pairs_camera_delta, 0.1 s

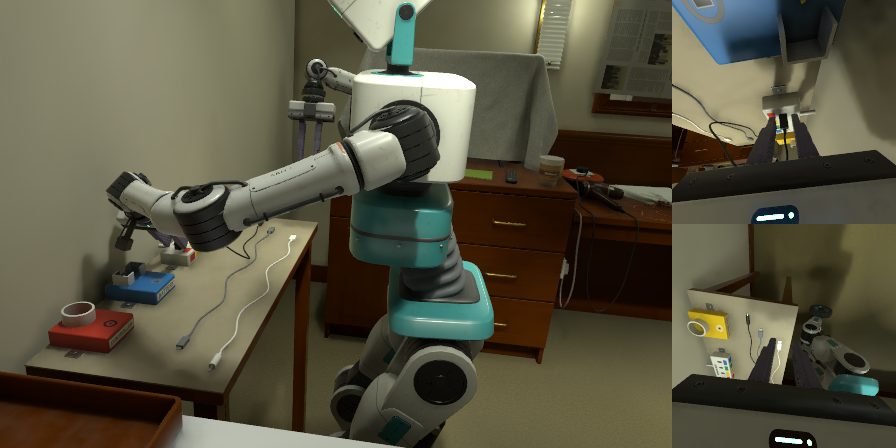R -82 -181 1510, -9 100 3, 99 9 -12, 30. L -378 41 1234, 7 40 92, -99 -10 12, 29. Base. Camera 527, 5 -94 -34

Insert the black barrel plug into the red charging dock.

R: position x=+0 y=+0 z=+0 | L: position x=+0 y=+0 z=-3 | base forward=+0 left=+0 turn_left=+0.0
